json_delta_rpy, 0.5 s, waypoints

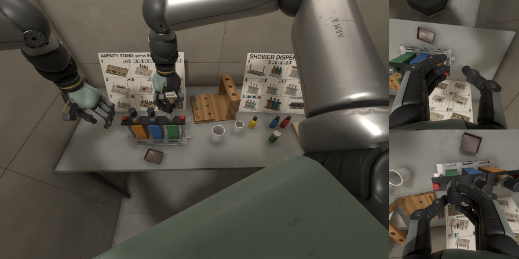R 543 -124 231, 3 6 -100, 41 91 7, 19, tips 0 -18 144, 23 14 146, 0 18 147, -23 8 144. L 556 118 253, 1 0 -100, 40 92 1, 30, tips 0 25 145, 23 -23 147, 0 -23 147, -23 -23 147. Base. Head -26 55. Camera 121 -31 666, 51 -25 -82, -43 -90 0

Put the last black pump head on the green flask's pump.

{"right": {"position": {"x": 4.7, "y": 1.0, "z": -5.9}, "rotation": {"roll": -6.0, "pitch": 0.5, "yaw": 1.4}, "grip": 0.03, "thumb": {"thumb_x": 0.0, "thumb_y": 8.5, "thumb_z": -3.1}, "index": {"index_x": 0.0, "index_y": -3.2, "index_z": -1.1}, "middle": {"middle_x": 0.0, "middle_y": -11.8, "middle_z": -3.9}, "ring": {"ring_x": 0.0, "ring_y": 0.3, "ring_z": 0.1}}, "left": {"position": {"x": -0.2, "y": -1.0, "z": 0.2}, "rotation": {"roll": 0.1, "pitch": 0.0, "yaw": 0.0}, "thumb": {"thumb_x": 0.0, "thumb_y": 0.1, "thumb_z": -0.1}, "index": {"index_x": 0.0, "index_y": 0.3, "index_z": 0.2}, "middle": {"middle_x": 0.0, "middle_y": -0.7, "middle_z": 0.2}, "ring": {"ring_x": 0.0, "ring_y": 0.4, "ring_z": 0.4}}}
